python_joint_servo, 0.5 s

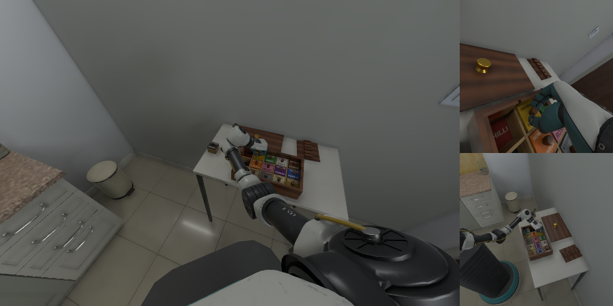R joints 38 2 50 -46 -91 94, 545 -380 73, -2 -17 -98, -7 -98 17, 16, tips 15 32 124, 23 63 126, 6 62 125, -10 43 56, -22 42 51. Torso joints 447. Base. Camera 67 -31 699, 63 -23 -74, -35 -94 0
arm.servo_j([0.662, 0.030, 0.867, -0.798, -1.582, 1.632])
arm.gripper.move(0.016)
arm.move_thumb(0.015, 0.032, 0.124)
arm.move_index(0.023, 0.063, 0.126)
arm.move_middle(0.006, 0.062, 0.125)
arm.move_ring(-0.010, 0.043, 0.056)
arm.move_little(-0.022, 0.042, 0.051)
torso.move(0.447)
base.move(0.000, 0.000, 0.000)

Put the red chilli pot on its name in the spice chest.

arm.servo_j([0.662, 0.031, 0.918, -0.799, -1.618, 1.595])
arm.gripper.move(0.017)
arm.move_thumb(0.015, 0.031, 0.124)
arm.move_index(0.023, 0.064, 0.126)
arm.move_middle(0.006, 0.063, 0.125)
arm.move_ring(-0.010, 0.041, 0.064)
arm.move_little(-0.021, 0.040, 0.057)
